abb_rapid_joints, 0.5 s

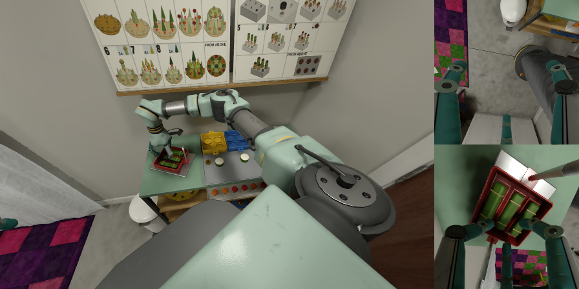R joints 80 23 -92 73 -127 97 76, 585 -134 84, 1 1 -100, -58 81 0, 51, tips 0 -34 146, 29 17 147, -29 17 146. L joints 112 61 -86 124 -114 129 -60, 369 289 336, 0 0 -100, 19 -98 0, 142, tips 0 82 147, 71 -41 147, -71 -41 147. Torso joints 401. Base. Head -39 48. Camera 88 -49 634, 52 -42 -74, -63 -78 0
T_ROB_R: MoveAbsJ [80.4,23.1,-92.2,73.5,-126.5,97.2,75.8], vmax, fine, tool0;
T_ROB_R: g_MoveTo 51.1;
T_ROB_R: Set_thumb [0.0,-33.7,146.3];
T_ROB_R: Set_index [28.9,16.8,146.7];
T_ROB_R: Set_middle [-28.9,17.0,146.2];
T_ROB_L: MoveAbsJ [111.5,61.1,-85.8,124.0,-114.3,128.8,-59.5], vmax, fine, tool0;
T_ROB_L: g_MoveTo 142.1;
T_ROB_L: Set_thumb [0.0,82.0,146.6];
T_ROB_L: Set_index [71.1,-41.0,146.5];
T_ROB_L: Set_middle [-71.1,-41.0,146.5];
Set_torso [400.7];
Set_base [0.0,0.0,0.0];
Set_head [-39.2,48.0];

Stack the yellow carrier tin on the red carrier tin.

T_ROB_R: MoveAbsJ [91.6,31.3,-94.2,86.4,-125.3,103.9,69.3], vmax, fine, tool0;
T_ROB_R: g_MoveTo 97.2;
T_ROB_R: Set_thumb [0.0,-57.2,146.4];
T_ROB_R: Set_index [48.8,28.3,146.8];
T_ROB_R: Set_middle [-48.8,28.6,146.2];
T_ROB_L: MoveAbsJ [111.5,61.0,-85.8,124.0,-114.3,128.8,-59.5], vmax, fine, tool0;
Set_base [-0.1,0.0,0.0];
